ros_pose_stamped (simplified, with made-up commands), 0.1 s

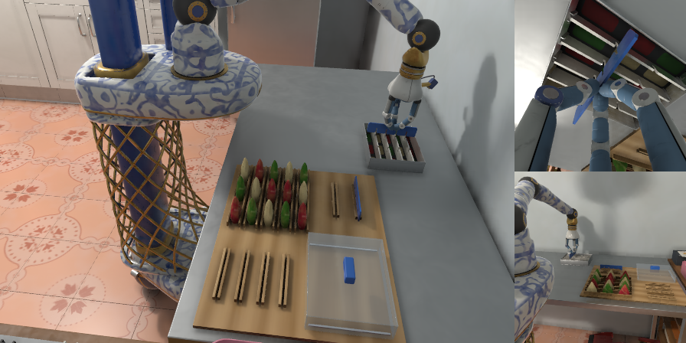R 615 -22 73, -6 0 -100, 2 -100 0, 0, tips 0 -9 146, 5 4 145, -6 4 146. Base. Camera 354 -1044 629, -10 80 -60, 99 13 2
pose: {position: {x: 0.6154, y: -0.0217, z: 0.0730}, orientation: {x: -0.999, y: -0.011, z: 0.031, w: 0.002}}
gripper: {position: 0.0000}
thumb: {thumb_x: 0.0000, thumb_y: -0.0091, thumb_z: 0.1458}
index: {index_x: 0.0046, index_y: 0.0039, index_z: 0.1454}
middle: {middle_x: -0.0057, middle_y: 0.0039, middle_z: 0.1458}
base: {forward: 0.0000, left: 0.0000, turn_left: 0.000}

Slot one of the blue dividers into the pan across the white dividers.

pose: {position: {x: 0.6164, y: -0.0215, z: 0.0658}, orientation: {x: -0.999, y: -0.011, z: 0.034, w: 0.002}}
gripper: {position: 0.0237}
thumb: {thumb_x: 0.0000, thumb_y: 0.0133, thumb_z: 0.1313}
index: {index_x: -0.0202, index_y: -0.0112, index_z: 0.1236}
middle: {middle_x: 0.0202, middle_y: -0.0120, middle_z: 0.1234}
base: {forward: -0.0001, left: -0.0001, turn_left: 0.000}
